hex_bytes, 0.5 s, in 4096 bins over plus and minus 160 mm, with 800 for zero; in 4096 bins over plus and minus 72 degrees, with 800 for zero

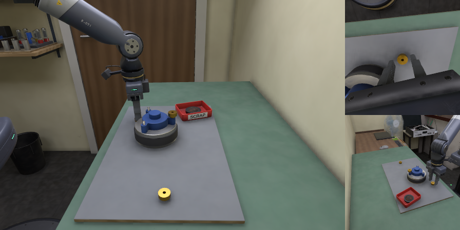R -124 325 643, 1 100 1, -17 0 99, 38. Camera 365, -1 46 89, 100 3 0

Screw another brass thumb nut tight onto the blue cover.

8057FB89C800800800E32
